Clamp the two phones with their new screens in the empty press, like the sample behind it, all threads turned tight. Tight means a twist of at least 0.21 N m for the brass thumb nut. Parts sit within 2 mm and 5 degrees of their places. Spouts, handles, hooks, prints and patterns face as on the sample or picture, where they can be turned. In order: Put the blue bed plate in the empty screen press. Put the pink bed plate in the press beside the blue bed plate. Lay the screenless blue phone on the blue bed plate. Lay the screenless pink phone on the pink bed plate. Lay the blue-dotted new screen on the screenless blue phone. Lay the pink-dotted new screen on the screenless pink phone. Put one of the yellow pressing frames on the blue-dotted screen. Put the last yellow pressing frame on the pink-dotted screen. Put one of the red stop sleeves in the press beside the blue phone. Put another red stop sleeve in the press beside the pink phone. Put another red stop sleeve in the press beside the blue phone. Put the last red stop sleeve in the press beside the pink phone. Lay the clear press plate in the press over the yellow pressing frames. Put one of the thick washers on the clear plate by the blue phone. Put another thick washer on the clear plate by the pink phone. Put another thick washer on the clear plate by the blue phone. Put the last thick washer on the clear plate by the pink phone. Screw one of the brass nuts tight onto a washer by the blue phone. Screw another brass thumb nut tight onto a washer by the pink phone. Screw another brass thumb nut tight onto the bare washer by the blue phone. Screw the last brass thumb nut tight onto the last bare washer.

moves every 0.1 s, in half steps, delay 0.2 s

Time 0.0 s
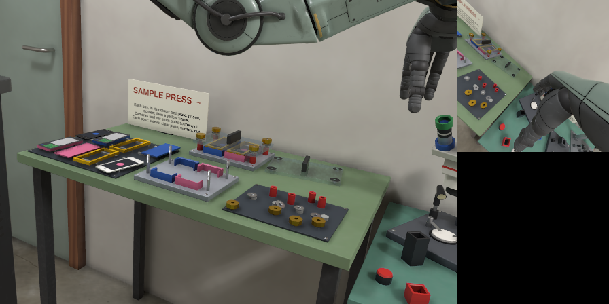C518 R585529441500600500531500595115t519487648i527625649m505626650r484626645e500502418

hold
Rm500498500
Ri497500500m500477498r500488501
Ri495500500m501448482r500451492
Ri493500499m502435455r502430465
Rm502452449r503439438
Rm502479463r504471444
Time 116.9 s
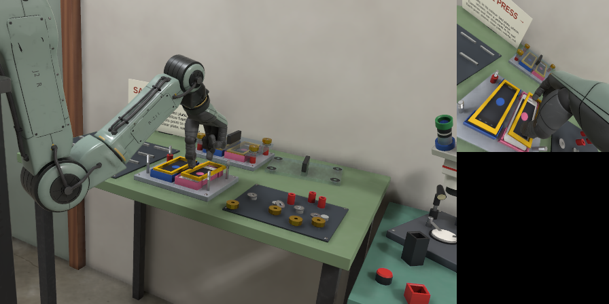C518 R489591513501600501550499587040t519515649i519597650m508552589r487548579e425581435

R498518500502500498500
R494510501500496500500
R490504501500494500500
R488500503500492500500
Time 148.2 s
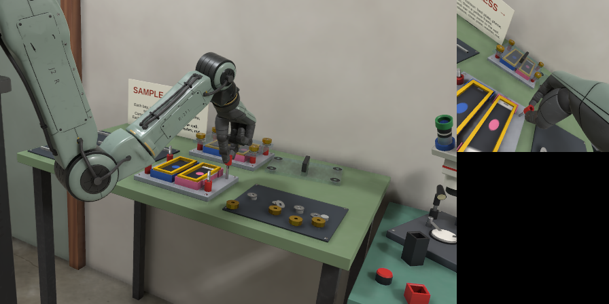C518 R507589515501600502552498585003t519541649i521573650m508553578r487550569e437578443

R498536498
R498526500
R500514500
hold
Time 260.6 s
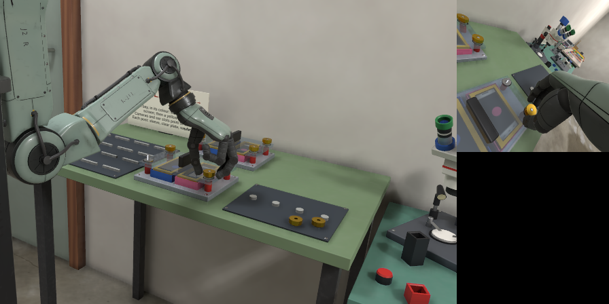C518 R495591494501600499600499505032t519530649i531581650m508582650r487549578e414565424

R500500500502440500500
R502500500502442500500
R502500500502460500500
R500500500500484500500
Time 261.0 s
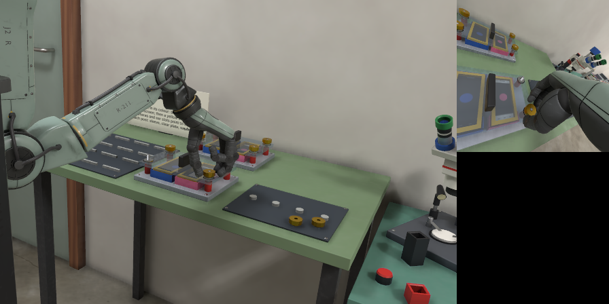C518 R495591494502600500586498551032t520530649i531581650m508582650r487549580e410565422

hold
hold
Rt500501500
Rt500504500i500497500m500496500
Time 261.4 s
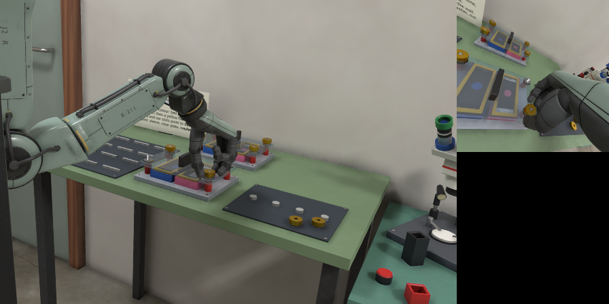C518 R495591494502600501579498562032t520530649i531581650m508582650r487549580e410565422

Rt500505500i500496500m500495500
Rt500505500
Rt500499500i500496500m500495500
Rt500499500i500496500m500495500
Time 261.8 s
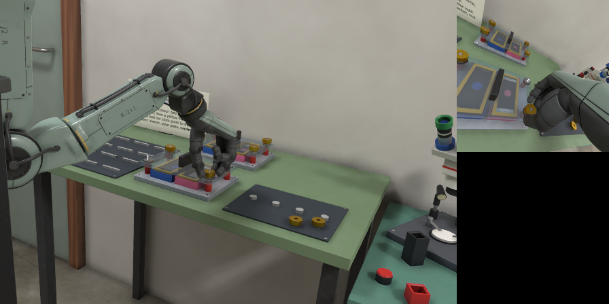C518 R495591494502600501579498562026t520533649i531578650m508578650r487549580e410565422

Ri500496500m499500500
Ri500496500m500501500
Rt500504499i500499500m500498499
Rt501514496i499496498m500492497r500500498
Rt501517496i499494498m499491497r500500496
hold
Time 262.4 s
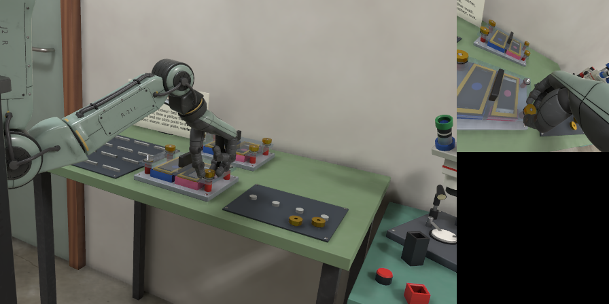C518 R495591494502600501579498562023t519533649i531575650m508576650r487549580e410565422

R500498500t501518496i499492498m500491497r500500496
Rt502520494i498491497m500490496r500500497
Rr500500497
Rr500501497
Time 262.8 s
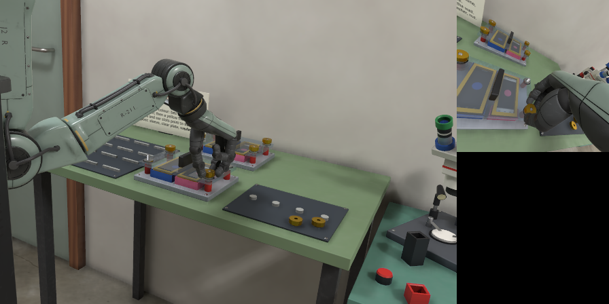C518 R495591493502600501579498562020t520535649i531574650m508574650r487549575e410565422

R500500500500518500500t501519494r500501497
R500500500500544500500
R500500500500558500500r500501497
R502498500500554498500
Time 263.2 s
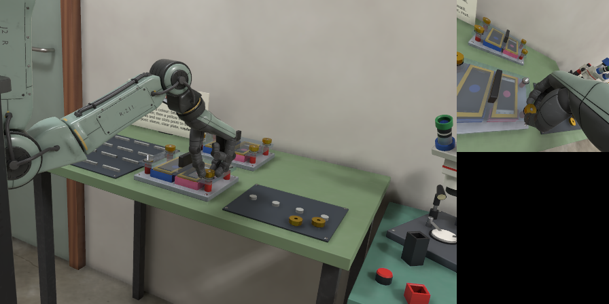C518 R495591494501600501585498553019t518536648i531574650m508574650r487550571e410565422

R502498498500532498500t508521494i498491497m499488495r500501498
Rt511524492i498489496m499487494r500501498
Rt512527491i498488496m499486494
hold
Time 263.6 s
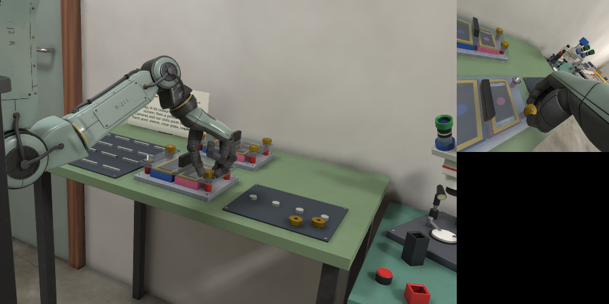C518 R495591494503600500597497525018t514536648i531573649m508574649r487551568e411565422

R500498500500508500500t512527491i497487496
R500500500500534502500
R500500500500556502500
R500498502500546500500
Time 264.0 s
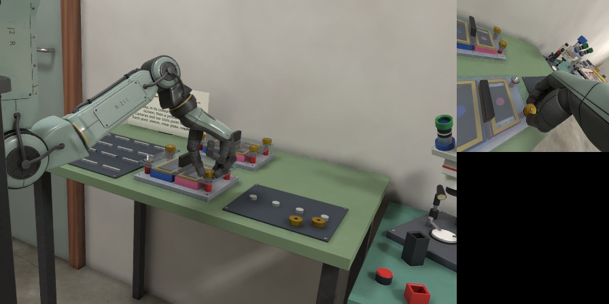C518 R495591493502600500598498519018t514536648i531573650m508573649r487551567e412565422

R500498502498522500500t515527491i498487495
R500498502498506500500
Rt518527491i497486495m500489495
R500498504500502500500
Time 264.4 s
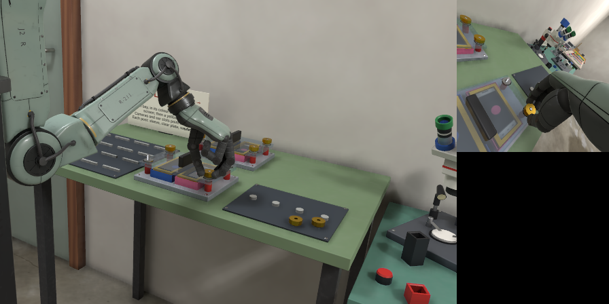C518 R495591493502600500600498493016t512537647i531573650m507571649r487551567e416565426

R500498504500526500500
R500500504500560500500t519527490
R501498506500564500500
R501498506500536500500t520528490i496485494m499491496
hold
